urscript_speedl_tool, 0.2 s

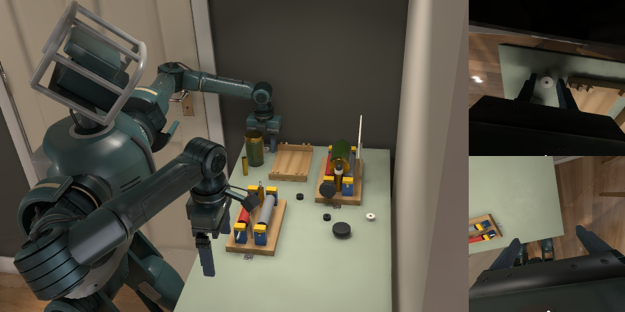R -96 687 762, 0 100 -1, -23 -1 -97, 110. L 22 942 1533, 0 100 0, 95 0 -32, 40. Base. Camera 957, -5 53 85, 100 9 0

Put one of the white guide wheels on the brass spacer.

speedl(in_tool([0.000, 0.000, 0.000, 0.00, 0.00, 0.00]), a=5) # right
rq_move(0) # right
speedl(in_tool([0.000, 0.000, 0.004, 0.00, 0.00, 0.00]), a=5) # left
rq_move(252) # left
set_base([0.000, 0.000, 0.00])
